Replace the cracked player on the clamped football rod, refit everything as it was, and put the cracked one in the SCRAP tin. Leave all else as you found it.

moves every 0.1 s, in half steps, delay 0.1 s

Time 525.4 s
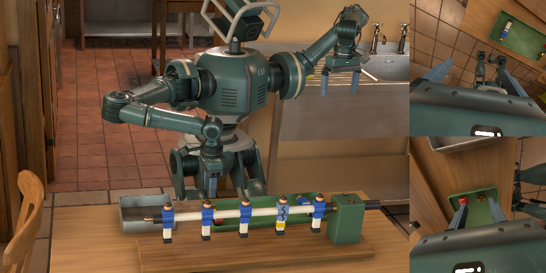C523 R511721663500600500474501597048e438660677 L617657722500600501409500459110e641607793

R446438413500502503497
R443450403499502502500e485480513
R443454400500504500500e491482508
R440454401
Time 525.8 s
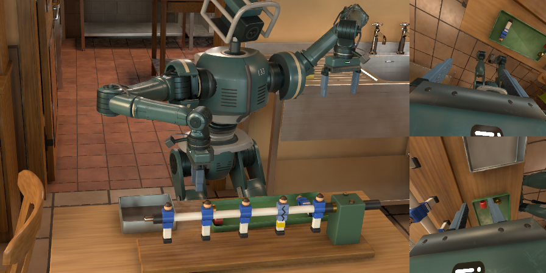C523 R500709643500600500476500597045e434656680 L617657722500600501409500459110e641607793

R440456401499502502500
R442456402499502502500
R442458402
R442464402497502500500
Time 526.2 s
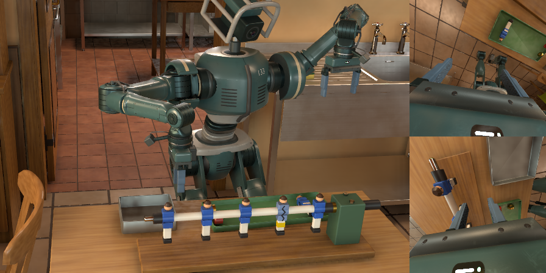C523 R487700622500600501477499597045e437654678 L617657722500600501409500459110e641607793

R445478404497504500500
R456508423
R469542446
R483566469
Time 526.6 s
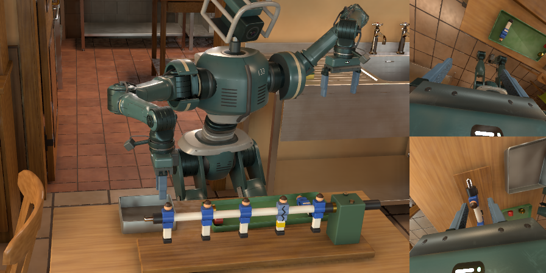C523 R477700606501600500479500598045e445654673 L617657722500600501409500459110e641607793

R494574485
R499568494499500502500
R500554497
R500532500
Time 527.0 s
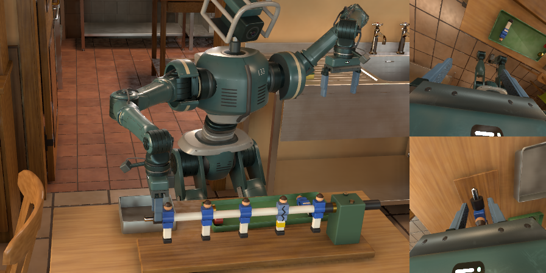C523 R476714604500600500479500598045e445659672 L617657722500600501409500459110e641607793

R500514500
R500504500
hold
hold
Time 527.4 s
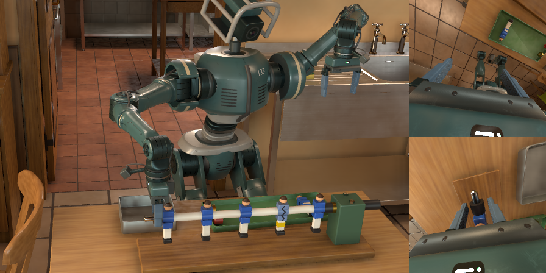C523 R476716604500600500479500598045e445660673 L617657722500600501409500459110e641607793

hold
R500500500500500500460
R500500500500500500460
R500500500500500500460
R500500500500500500466
